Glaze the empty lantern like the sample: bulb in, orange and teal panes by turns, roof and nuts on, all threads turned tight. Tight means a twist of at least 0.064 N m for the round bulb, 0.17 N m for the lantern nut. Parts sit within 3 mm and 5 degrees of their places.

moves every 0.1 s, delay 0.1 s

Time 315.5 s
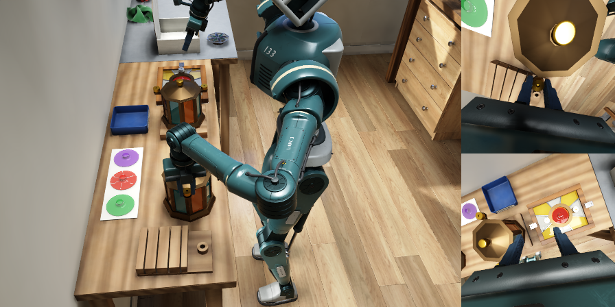C543 R460692612461592503507500600060e535653661 L471722447500600500600500510022e527663396

L501500497499562501500
L500500497499562502500e501495499
L500500498499561502500
L500500498500561502500
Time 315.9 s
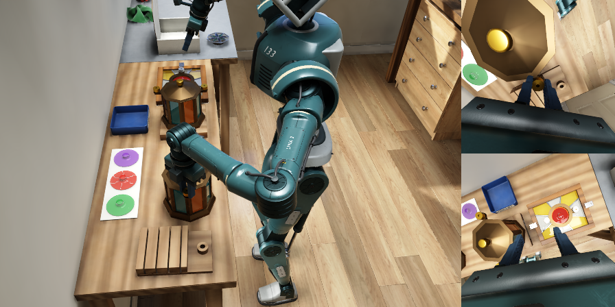C543 R460692612461592503507500600060e535653661 L471722447500600499570499429022e526663396

L499500498500561502500
L499500498500562502500
L499500499500560502500
L499500499500552501500
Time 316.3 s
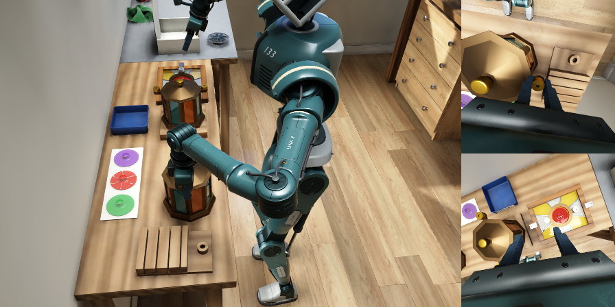C543 R460691612461592503507500600060e535654661 L471722447500600500490500401022e527663396

L499500499500540501500
L499500500500523501500
hold
hold
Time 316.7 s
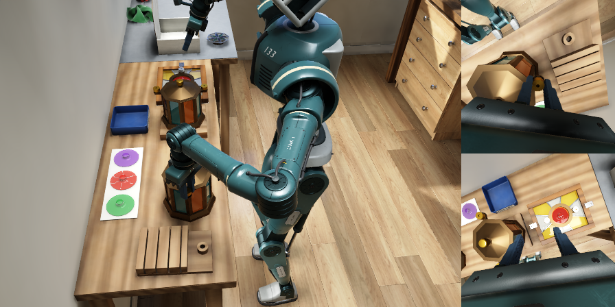C543 R460691612461592503507500600060e535654661 L471722447500600500445500417022e527663396

L499500500500500501500
L499500500500500501510
L499500500500500501509
L500500500
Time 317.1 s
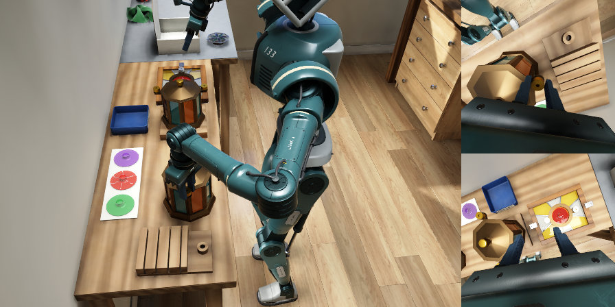C543 R460691612461592503507500600060e535654661 L471722447500600500444500417032e527663396

hold
L501500500500497500500
L500500500500481500500e501497499
L500500500500462499500
